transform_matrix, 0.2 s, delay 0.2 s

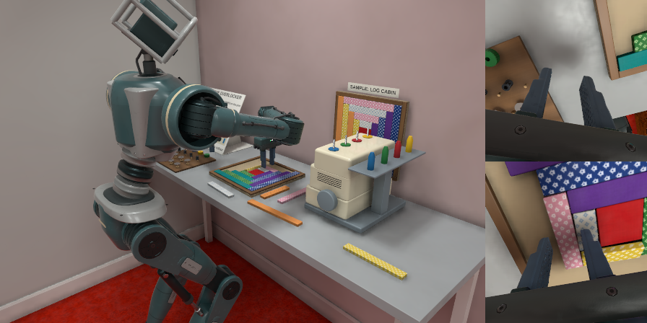R 494 -16 42, 0 0 -100, -100 2 0, 34. L 356 186 92, 0 0 -100, -54 -84 0, 34. Base. Camera -466 -1073 610, 57 73 -36, 78 -63 -3
right matrix: -0.016 -1.000 0.001 0.494 -1.000 0.016 0.001 -0.016 -0.001 -0.001 -1.000 0.042; gripper: 0.034
left matrix: 0.840 -0.542 0.002 0.356 -0.542 -0.840 -0.003 0.186 0.004 0.002 -1.000 0.092; gripper: 0.034
base: 0.000 0.000 0.000

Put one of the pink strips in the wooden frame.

right matrix: 0.241 -0.971 0.002 0.488 -0.971 -0.241 0.003 -0.027 -0.002 -0.002 -1.000 0.094
